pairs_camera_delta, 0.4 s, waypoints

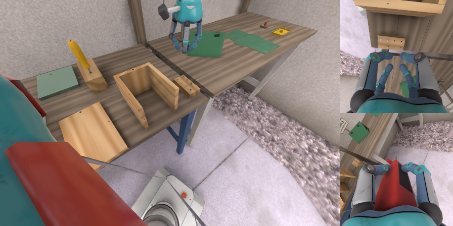R 443 129 158, 7 -35 93, 12 93 34, 34, tips 0 -24 122, 22 0 122, 0 23 122, -25 0 122. L 50 -230 392, 0 57 82, -100 -5 4, 26, tips 0 20 123, 20 0 123, 0 -20 123, -20 0 123. Base. Head 35 55. Camera 1226, 0 -57 -82

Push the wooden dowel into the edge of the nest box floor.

R: position x=+1 y=-2 z=+2 rotation rx=-0.1 ry=+0.0 rz=+0.0 grip=-15 thumb thumb_x=+0 thumb_y=+39 thumb_z=-32 index index_x=-47 index_y=+0 index_z=-49 middle middle_x=+0 middle_y=-48 middle_z=-49 ring ring_x=+50 ring_y=+0 ring_z=-50 | L: position x=+0 y=-1 z=+2 thumb thumb_x=+0 thumb_y=+0 thumb_z=+0 index index_x=+1 index_y=+0 index_z=+0 middle middle_x=+0 middle_y=+1 middle_z=+0 ring ring_x=-1 ring_y=+0 ring_z=+0 | base forward=+0 left=+4 turn_left=-5.5
